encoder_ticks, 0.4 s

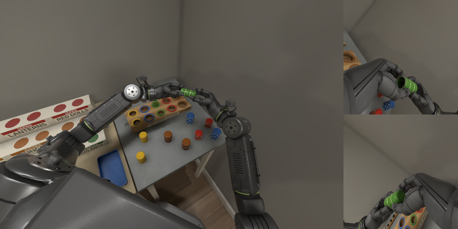R joints 18 0 -25 106 44 -44 68, 526 100 255, 2 100 0, 99 -2 -17, 25, tips 12 19 104, 20 57 105, 5 57 105, -8 35 47, -18 35 43. L joints 18 47 -21 106 108 -35 46, 527 143 254, -3 -100 3, -97 3 24, 25, tips 13 -20 104, 20 -57 105, 5 -57 105, -8 -34 53, -18 -33 48. Torso joints 753. Base. Head 22 51. Camera 124 30 618, 59 24 -77, 37 -93 0
2254,2042,1766,3251,2548,1544,2822,25,12,19,104,20,57,105,5,57,105,-8,35,47,-18,35,43,2254,2580,1814,3252,3281,1648,2573,25,13,-20,104,20,-57,105,5,-57,105,-8,-34,53,-18,-33,48,753,0,0,2048,2298,2624

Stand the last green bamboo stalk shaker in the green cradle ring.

2254,2062,1766,3257,2562,1549,2825,26,12,18,104,20,58,105,5,58,105,-8,35,47,-18,35,43,2248,2585,1825,3243,3303,1638,2552,10,14,-40,98,19,-44,102,5,-47,101,-8,-34,51,-18,-33,45,753,0,0,2048,2296,2624
